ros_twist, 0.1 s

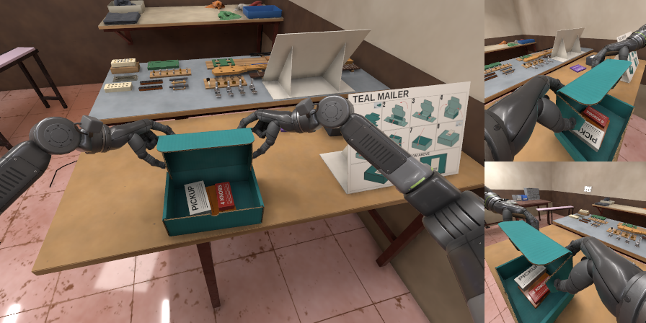R 569 -113 970, -10 62 -78, 87 44 24, 52, tips 14 13 124, 24 80 125, 7 80 125, -10 40 66, -21 39 60. L 570 90 968, -11 -62 -78, -86 45 -23, 53, tips 14 -13 124, 23 -80 125, 6 -80 125, -10 -41 66, -21 -39 59. Base. Head -10 40. Camera 109 -14 1357, 71 -13 -69, -17 -99 1

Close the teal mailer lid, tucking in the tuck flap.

right_twist: {linear: {x: -0.058, y: 0.001, z: -0.029}, angular: {x: 0.07, y: -0.57, z: 0.06}}
right_gripper: {position: 0.051}
right_thumb: {thumb_x: 0.000, thumb_y: 0.000, thumb_z: 0.000}
right_index: {index_x: 0.000, index_y: 0.000, index_z: 0.000}
right_middle: {middle_x: 0.000, middle_y: 0.000, middle_z: 0.000}
right_ring: {ring_x: 0.000, ring_y: 0.000, ring_z: 0.000}
right_little: {little_x: 0.000, little_y: 0.000, little_z: 0.000}
left_twist: {linear: {x: -0.059, y: 0.000, z: -0.031}, angular: {x: -0.08, y: -0.61, z: 0.00}}
left_gripper: {position: 0.051}
left_thumb: {thumb_x: 0.000, thumb_y: 0.000, thumb_z: 0.000}
left_index: {index_x: 0.000, index_y: 0.000, index_z: 0.000}
left_middle: {middle_x: 0.000, middle_y: 0.000, middle_z: 0.000}
left_ring: {ring_x: 0.000, ring_y: 0.000, ring_z: 0.000}
left_little: {little_x: 0.000, little_y: 0.000, little_z: 0.000}
cmd_vel: {linear: {x: 0.000, y: 0.000}, angular: {z: 0.00}}
head: {pan: 0.00, tilt: 0.00}
